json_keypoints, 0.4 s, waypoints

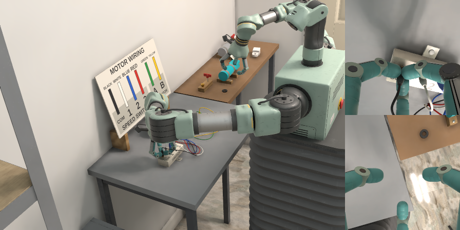R 464 -338 191, 33 -10 -94, -70 -69 -17, 60, tips 0 -37 139, 33 19 140, -33 19 139. L 532 200 43, 1 0 -100, 74 -68 0, 4, tips 0 7 132, 10 -6 133, -10 -5 133. Base. Camera -302 1339 1076, 48 -71 -52, -86 -51 -9
{"right": {"points": [424.3, -326.6, 303.5, 491.6, -310.5, 197.7, 436.0, -365.7, 183.9], "thumb": [0.0, -37.0, 138.7], "index": [33.3, 19.2, 139.9], "middle": [-32.7, 19.0, 139.3]}, "left": {"points": [531.6, 200.4, 162.9, 541.1, 192.3, 42.9, 523.4, 208.6, 42.8], "thumb": [0.0, 7.4, 132.4], "index": [9.9, -5.5, 132.8], "middle": [-10.0, -5.4, 132.9]}, "base": [0.0, 0.0, 0.000]}

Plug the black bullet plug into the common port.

{"right": {"points": [424.6, -326.6, 303.3, 491.8, -310.5, 197.4, 436.3, -365.6, 183.6], "thumb": [0.0, -37.3, 138.9], "index": [33.1, 19.2, 140.0], "middle": [-32.6, 19.3, 139.7]}, "left": {"points": [531.6, 200.8, 144.6, 544.5, 189.4, 24.6, 519.4, 212.4, 24.6], "thumb": [0.0, -10.4, 116.8], "index": [-15.1, 8.6, 107.7], "middle": [15.5, 9.0, 107.0]}, "base": [0.0, 0.1, 0.000]}
